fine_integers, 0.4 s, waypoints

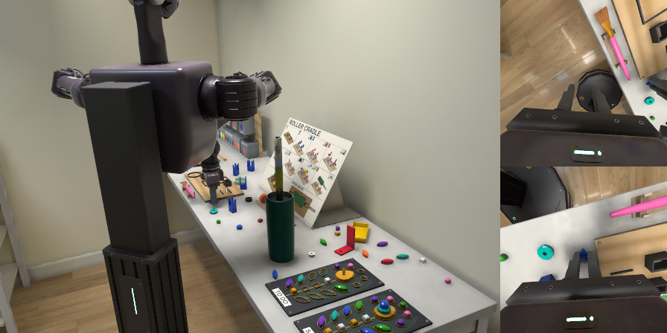R 401 60 822, 0 0 -100, 81 59 0, 13. L 378 277 917, 0 -1 -100, 15 -99 1, 34. Base. Camera -869 -664 1460, 86 38 -33, 39 -92 -5
40109,5953,82173,14220,27971,19,1348,37784,27728,91736,31281,2290,-7,3397,0,0,0

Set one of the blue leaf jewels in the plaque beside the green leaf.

44376,641,96779,14705,27805,11,48,37772,27712,91755,31280,2288,-1,3397,-5,-3,-2
